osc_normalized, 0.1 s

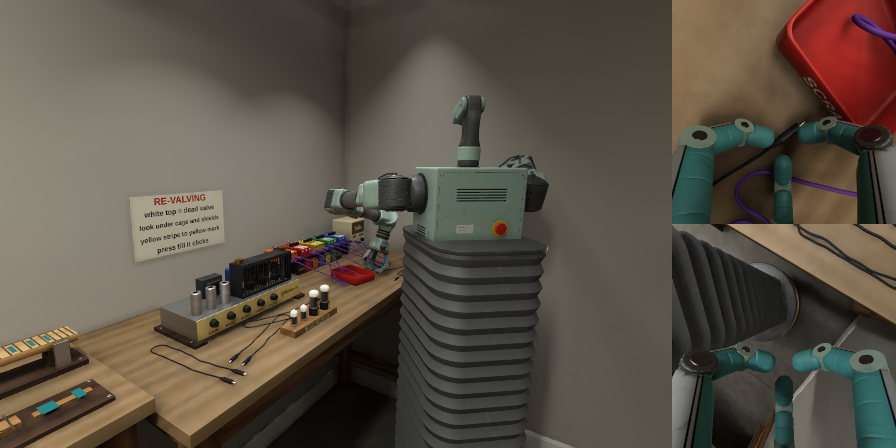R 406 -118 120, -26 23 -94, 70 -62 -34, 19, tips 0 -18 132, 15 9 133, -15 9 133. L 465 184 11, -14 31 -94, -38 86 34, 26, tips 0 23 135, 16 -9 133, -18 -12 133. Base. Camera -1002 527 482, 98 -12 -17, -12 -99 1

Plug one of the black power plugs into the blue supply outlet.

[0.000, 0.000, 0.000, 0.000, 0.000, 0.000, 0.72, 0.000, 0.000, 0.000, 0.000, 0.000, 0.000, 0.000, 0.000, 0.000, 0.005, 0.001, 0.085, 0.000, 0.000, 0.000, 0.67, 0.000, -0.016, -0.012, -0.009, 0.003, -0.002, 0.017, 0.017, -0.003, 0.000, 0.000, 0.000]
